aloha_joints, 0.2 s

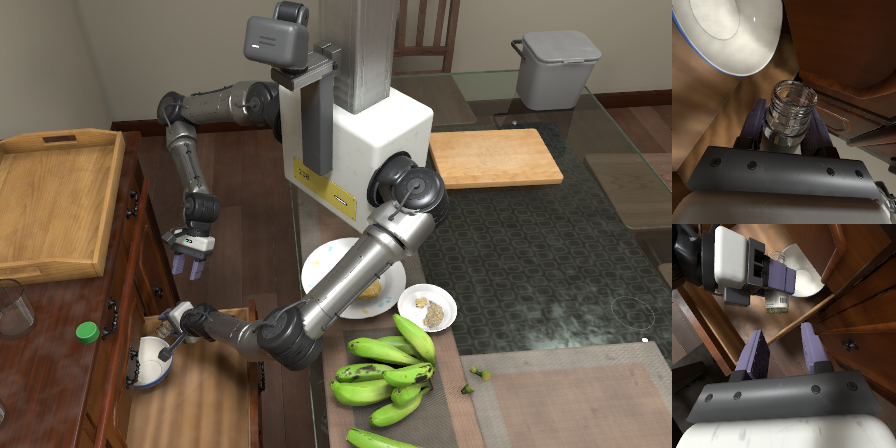R joints 23 67 -68 135 10 -53 -124, 357 -238 254, 59 26 -77, 44 -90 3, 42. L joints 65 0 -119 75 0 -12 -19, 452 -192 167, 23 -78 -59, 7 -59 80, 42. Torso joints 222. Base. Camera 748 713 1391, -50 -50 -71, -72 69 1
[1.128, 0.006, -2.080, 1.311, -0.001, -0.210, -0.325, 0.45, 0.396, 1.167, -1.187, 2.364, 0.166, -0.927, -2.169, 0.44, 0.222, 0.000, 0.000, 0.000]

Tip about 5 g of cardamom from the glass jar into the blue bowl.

[1.120, -0.026, -2.100, 1.189, 0.078, 0.002, -0.263, 0.35, 0.397, 1.168, -1.187, 2.363, 0.167, -0.926, -2.170, 0.45, 0.222, 0.000, 0.000, 0.000]
